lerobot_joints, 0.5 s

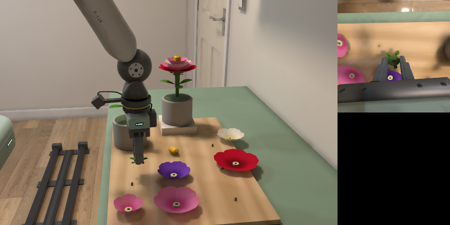R joints -1 30 1 121 -1 29 -1, 472 18 853, 1 0 -100, -7 100 0, 24. Torso joints 513. Base. Camera 455 -760 1275, 11 92 -37, 99 -12 0
{"j1.pos": -1.2, "j2.pos": 30.1, "j3.pos": 1.3, "j4.pos": 120.9, "j5.pos": -1.3, "j6.pos": 28.7, "j7.pos": -0.6, "grip.pos": 22, "t1.pos": 513.3, "forward.pos": 0.0, "left.pos": 0.0, "turn_left.pos": 0.0}

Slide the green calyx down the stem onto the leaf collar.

{"j1.pos": -2.4, "j2.pos": 26.1, "j3.pos": 1.5, "j4.pos": 120.6, "j5.pos": -1.1, "j6.pos": 33.1, "j7.pos": 0.6, "grip.pos": 21, "t1.pos": 513.2, "forward.pos": 0.0, "left.pos": 0.1, "turn_left.pos": 0.0}
